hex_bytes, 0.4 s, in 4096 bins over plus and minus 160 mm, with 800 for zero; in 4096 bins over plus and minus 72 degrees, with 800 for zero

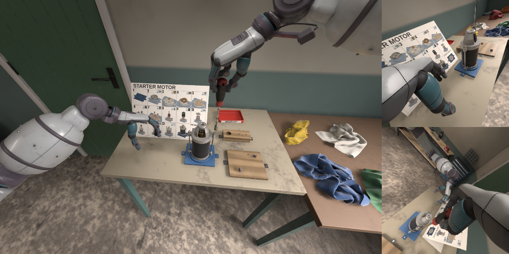R 104 224 430, -5 98 17, -100 -4 -7, 11, tips 22 37 152, 23 82 155, 9 55 79. L -197 484 432, 23 95 -20, -66 0 -75, 84, tips 22 -6 153, 34 -110 155, 9 -110 154. Base. Camera 609, 0 69 73, 100 0 0

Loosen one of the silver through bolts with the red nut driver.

7E38058118957CAB38FF48008008008008008008008008008008008008008008004A2800800800800800800800800800800800800
